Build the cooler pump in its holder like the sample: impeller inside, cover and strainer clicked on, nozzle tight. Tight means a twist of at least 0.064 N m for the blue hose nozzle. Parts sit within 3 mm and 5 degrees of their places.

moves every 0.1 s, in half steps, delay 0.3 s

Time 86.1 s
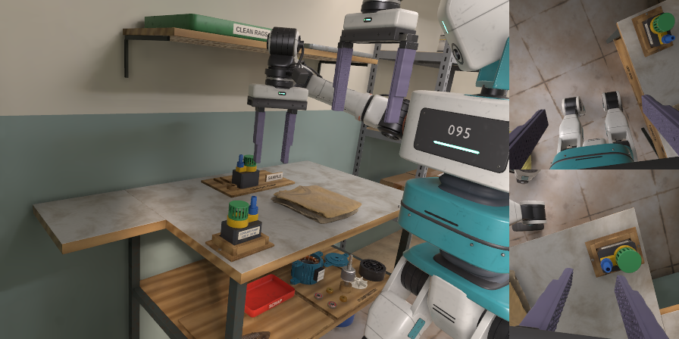C516 R515555458500600500404500472057e533508529 L552518418500600500454500589128e609467372

done
